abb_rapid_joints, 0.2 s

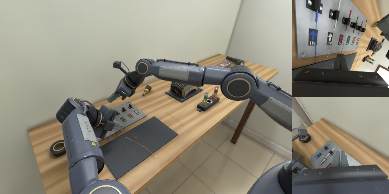R joints -29 77 -13 23 14 47 -27, 747 167 97, 50 50 -71, 70 -71 0, 4. L joints 34 70 66 49 145 -83 16, 635 198 30, 0 -69 -72, 14 -71 69, 0. Torso joints 442. Camera 209 420 499, 63 -54 -56, -64 -77 1
T_ROB_R: MoveAbsJ [-28.6,77.4,-13.3,23.2,13.7,46.6,-27.4], vmax, fine, tool0;
T_ROB_R: g_MoveTo 4.5;
T_ROB_L: MoveAbsJ [33.7,69.6,65.8,48.7,144.6,-82.8,15.6], vmax, fine, tool0;
T_ROB_L: g_MoveTo 0.1;
Set_torso [441.7];

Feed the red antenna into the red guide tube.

T_ROB_R: MoveAbsJ [-28.6,77.4,-13.3,23.2,13.7,46.5,-27.4], vmax, fine, tool0;
T_ROB_R: g_MoveTo 7.2;
T_ROB_L: MoveAbsJ [33.6,69.8,65.7,48.2,144.9,-83.0,16.5], vmax, fine, tool0;
T_ROB_L: g_MoveTo 4.1;
